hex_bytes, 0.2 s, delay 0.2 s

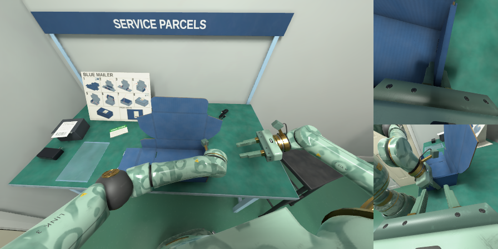R 219 432 273, -91 42 3, 4 0 100, 40. L 87 564 274, -1 91 41, 100 3 -3, 10. Base. Head -15 46. Camera 587, 0 72 69, 100 0 0

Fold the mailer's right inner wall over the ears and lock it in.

800800800800800800A1D81D7FE7BD7FB8037FBEDA800800800800800
